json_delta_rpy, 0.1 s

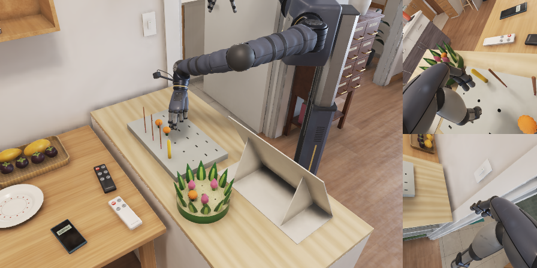R 402 -181 455, 0 0 -100, 100 0 0, 96, tips 15 -12 123, 21 106 124, 4 106 125, -13 107 122, -28 104 102. L 576 347 151, 0 0 -100, -5 -100 0, 39, tips 15 -20 125, 24 -73 125, 7 -74 126, -9 -40 66, -21 -39 59. Base. Camera 412 1485 959, 4 -80 -60, -100 -6 2

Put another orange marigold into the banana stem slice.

{"left": {"position": {"x": 12.8, "y": -18.5, "z": -4.1}, "rotation": {"roll": 0.0, "pitch": 0.1, "yaw": -1.8}}}
